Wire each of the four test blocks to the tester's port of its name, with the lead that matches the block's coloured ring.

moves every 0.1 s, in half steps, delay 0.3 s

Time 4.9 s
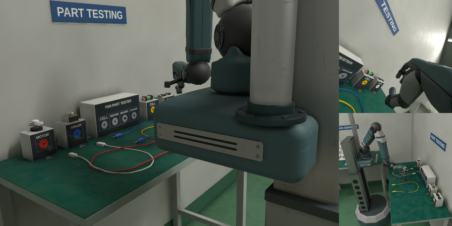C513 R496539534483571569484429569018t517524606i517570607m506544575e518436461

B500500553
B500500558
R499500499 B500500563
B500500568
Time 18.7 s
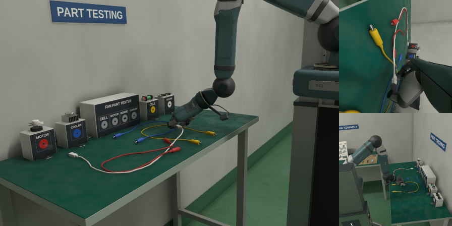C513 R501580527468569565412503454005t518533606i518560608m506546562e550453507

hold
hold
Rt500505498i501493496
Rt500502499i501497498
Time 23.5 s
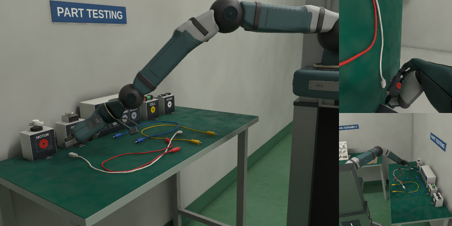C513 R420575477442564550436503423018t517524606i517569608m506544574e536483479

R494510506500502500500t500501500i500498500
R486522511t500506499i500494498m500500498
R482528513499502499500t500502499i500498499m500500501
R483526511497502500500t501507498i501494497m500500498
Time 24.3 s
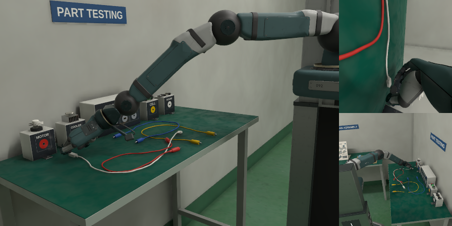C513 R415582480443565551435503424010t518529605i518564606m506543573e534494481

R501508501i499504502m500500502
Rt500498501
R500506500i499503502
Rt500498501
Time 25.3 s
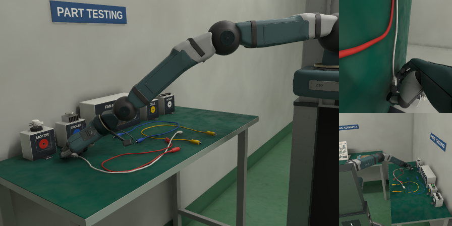C513 R414585480443564551434502425007t517531607i518563607m506543574e534499481

Rt500498500i500497500
Rt500503497i500495497m500500499
Rt501509495i502491495m500500497
R501508504t502513493i503487493
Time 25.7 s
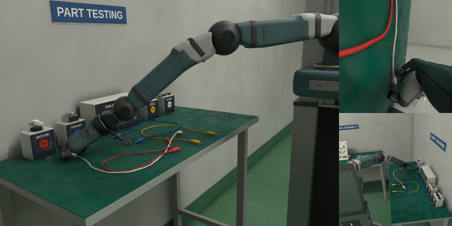C513 R414584480443564551434502425003t518533607i518560608m506543574e534499481

R503508503m500500497
Rt501512495i501486493m500500497
Rm500500497
Rt501513494m500500497
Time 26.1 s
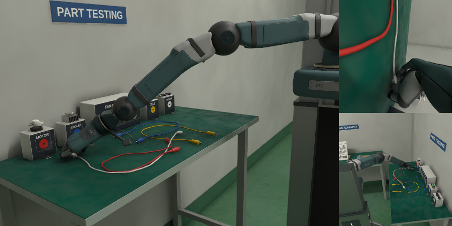C513 R414584481443564551434502425002t518535605i521559608m506543572e534499481

Ri495489493m500500497
hold
Rt503514492m500500497
Ri502487492m500500497
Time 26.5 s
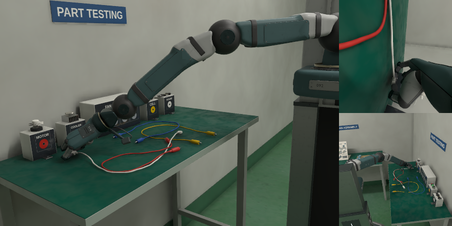C513 R414583480443564551434501425001t516534607i525556607m506543567e534498481

R500508506
hold
Rm500501499
R500496506
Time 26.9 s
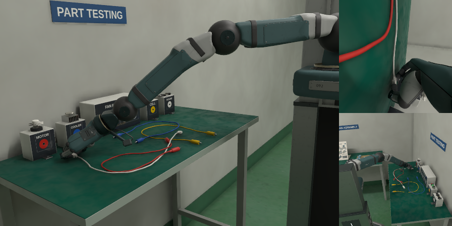C513 R414585480443564551434502425002t517534607i518558607m506543564e534499481

R501474507
R513450518500502500500t501512494i503487493m500501499
R534434534500506500500t500507496i502491495
R551434550499508499500t499505497i502493496
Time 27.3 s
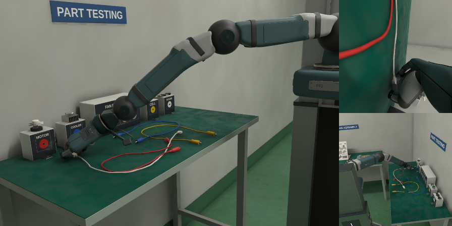C513 R414583481444565551434503425003t517534607i518558608m506544563e534496481

R559444563499510499500t499507496i502492495
R563458570499512499500t500508496i502490494
R567472574499512499500t500509495i501489493
R570486580499514499500t501510494i502488492
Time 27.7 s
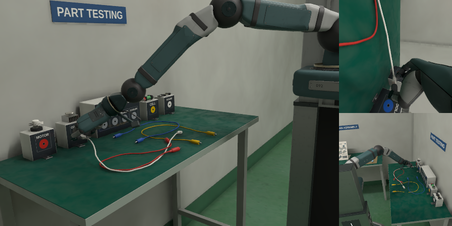C513 R424569491446565554430502428003t516534606i519558608m506545562e538474485

R571494581499514496500t501512494i502486491
R571500581499514496500
R570500580499516499500t502513493i497488493
R570500580499516499500
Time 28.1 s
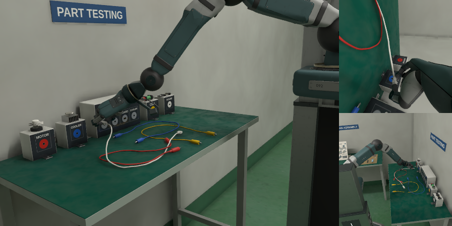C513 R439565507453566558424502435002t515534606i524557607m506545562e543461492

R571500581499516499500i500486491
R571500581499516499500t503513493i503484489
R570500580499518499500
R570502580499518499500
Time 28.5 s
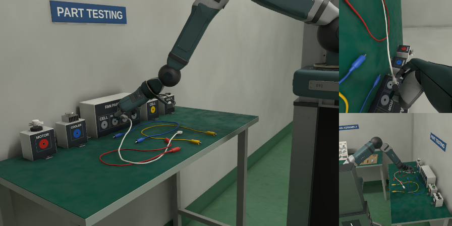C513 R457565526461567563416502446002t514534606i520558609m506545562e548454500

R570508580499518499500
R567518577499518499500t502511494i502486490
R567534574499518499500t501507496i501490493
R561548566499516499500t502505498i501492495
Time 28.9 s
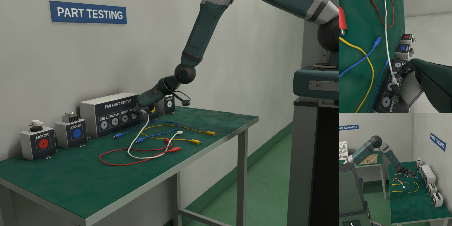C513 R470566541469568566410502456003t514534606i519558608m506545562e552450508

R553562555499514499500
R527560524499506499500
R491546477501494499500
R470532454501490499500
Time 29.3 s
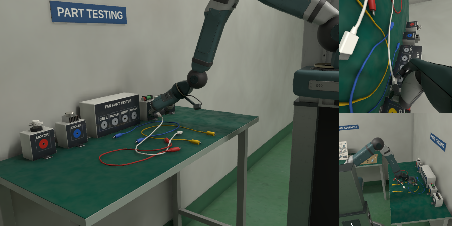C513 R484576555478570568406502467003t514534606i519558608m506545562e553455517

R471522455500490500500
R480512472500494500500
R490506485
R494504492t501506497
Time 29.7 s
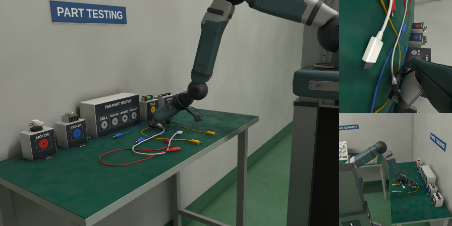C513 R480584548475569567407503462003t515534606i519558608m506545562e548462514

R499504496500500500500t501508496i501490494
Rt501509495i501489493
Rt501511495i502487492
Rt502512494i503486491
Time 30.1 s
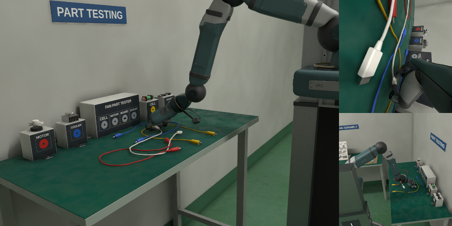C513 R478585546473570567408502461003t514534606i519558608m506545562e547462514

Rt501506497i501493496
R501504499t501500500i499500500
Rt500498500i499502500
Rt500495501i499504500
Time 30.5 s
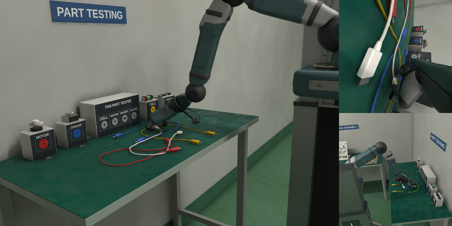C513 R478585546473570567408502461003t514534607i519558608m506545562e547462513

Rt499489500i498512500m500499503
Rt501486499i498518500m500499506
Rt502491499i498518499
Rt502497500i498513499m500500506
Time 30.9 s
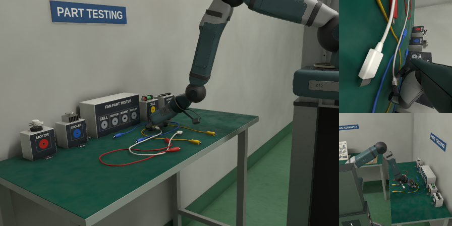C513 R478585546473570567408502461010t514528607i518561607m506545563e547462513

Ri499507499m500500506
Rt501501500i500498501
Ri501494501m500500503
Ri501493501m500500502
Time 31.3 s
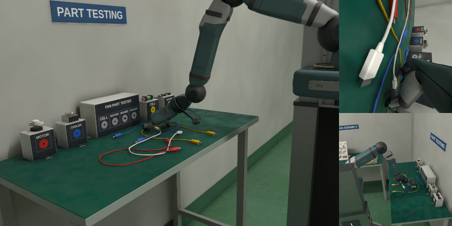C513 R478585546473570567408502461027t516520607i516580606m506544571e547463513

hold
Ri500497500
hold
hold
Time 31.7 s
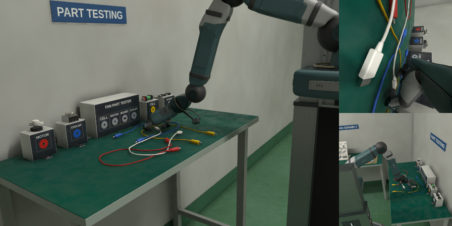C513 R478585546473570567408502461023t517521606i517574607m506544574e547462513

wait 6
R500482500i500500501
R500458500
R500434500
R500418500i500500499
R500418500
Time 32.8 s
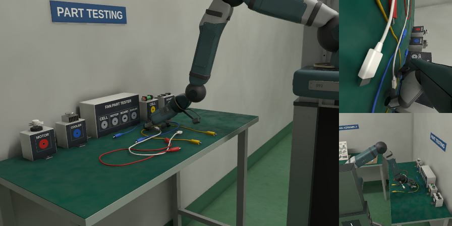C513 R478581546473570567408502461023t516521606i517573608m506544574e549459513

R501426501
R501442501
R499458501
R499480501
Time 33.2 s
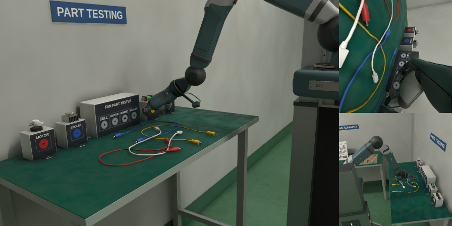C513 R478563546473570567408502461023t516521606i517573607m506544574e557446510

hold
hold
Ri500501501
R500498500t500498504i499504506
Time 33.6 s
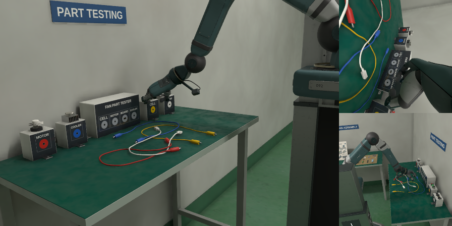C513 R478558546474570567408502461023t516521606i517573607m506544574e559442509

Rt502490513i498514515
R500500500t501478517i499525516
Rt501471512i500527509
Rt500477505i501517502
Rt498488500i500507499
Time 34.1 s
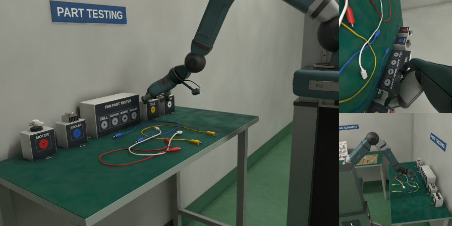C513 R478558546473570567408502461033t518515615i515582619m506544574e559442509

Rt497495499i500502500
hold
Rt499503501i500496501
R498492484497500503500t500516502i500488502
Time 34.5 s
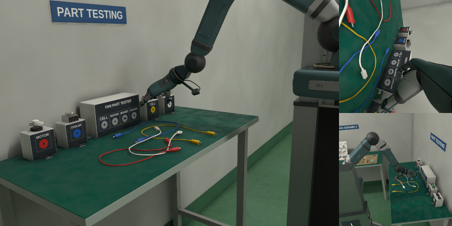C513 R478558546473570567408502461070t517489623i515605624m506544574e559442509

R495480462494500509500t500516501i500487501
R489468434490498516500
R486458411486496523500t500508499
R484460397482496524500t500512500i500494499
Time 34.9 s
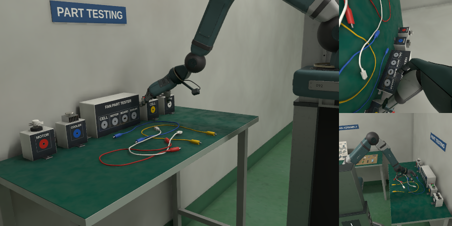C513 R478557544472570566408500461058t515497625i515595627m506544574e560440507

R479466390479494524500t500514500i500490500
R479472390478492526500t500512500i500489500
R483474388476492524500t500509500i500489500
R489476394476492521500t500507500i500489500
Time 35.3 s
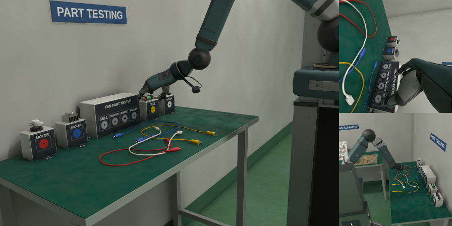C513 R474548524459572556411481460040t515511625i515587626m506544574e562436498

R492478402478492520500t500502499i500495499m500500499
R495484419482492516500t500498500i500498500m500499500
R498488439486494511500t500502499i500494499
R500492463490496507500t501513497i502485497m500500498
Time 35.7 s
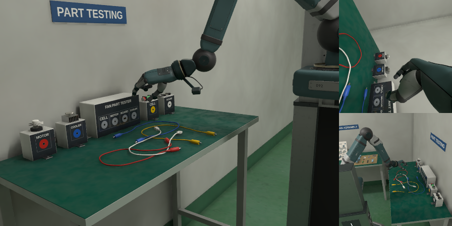C513 R471543501444572541418459460022t515522625i515573626m506544574e562435490

Rt500500501i500499500m500501500
Rt501508499i501493499m500500499
Rt499495502i498507502m500500501
Ri499504501m500500501
